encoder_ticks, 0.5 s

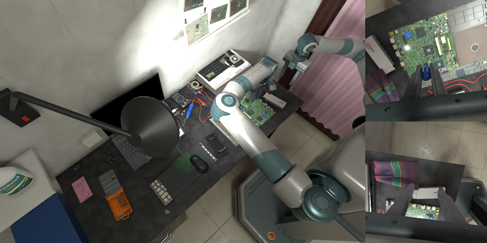R joints 68 61 -58 122 87 -106 -32, 497 -347 148, 0 0 -100, -100 1 0, 60. L joints 94 -1 -98 87 94 -82 -104, 545 -135 114, 0 1 -100, 20 98 1, 19. Torso joints 626. Base. Camera 252 577 1131, 39 -27 -88, -65 -76 -5
2818,2742,1385,3434,3037,845,1684,60,3121,2034,932,3042,3123,1111,868,19,626,0,0,2048

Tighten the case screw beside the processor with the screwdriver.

2819,2742,1385,3433,3038,844,1683,60,3111,2037,937,3043,3113,1105,339,0,625,0,0,2048
